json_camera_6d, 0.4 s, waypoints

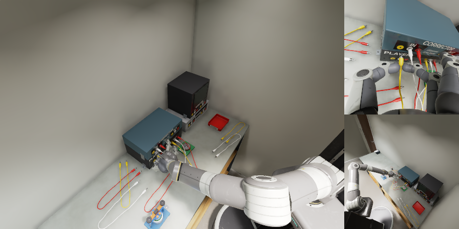R -70 255 1031, -39 -1 92, 66 -70 27, 4, tips 0 -16 158, 30 102 173, 0 11 161, -30 102 172. Base. Camera 1017, -1 -75 -67
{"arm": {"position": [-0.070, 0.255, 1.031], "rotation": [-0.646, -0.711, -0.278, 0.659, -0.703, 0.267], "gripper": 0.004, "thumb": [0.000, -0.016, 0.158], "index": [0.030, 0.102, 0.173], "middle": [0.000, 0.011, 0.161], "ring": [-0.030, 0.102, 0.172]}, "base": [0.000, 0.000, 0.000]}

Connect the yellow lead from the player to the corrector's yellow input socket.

{"arm": {"position": [-0.080, 0.255, 1.043], "rotation": [-0.645, -0.711, -0.281, 0.662, -0.703, 0.259], "gripper": 0.000, "thumb": [0.000, 0.000, 0.147], "index": [0.030, 0.095, 0.176], "middle": [0.000, -0.015, 0.142], "ring": [-0.030, 0.096, 0.176]}, "base": [0.000, 0.000, 0.000]}
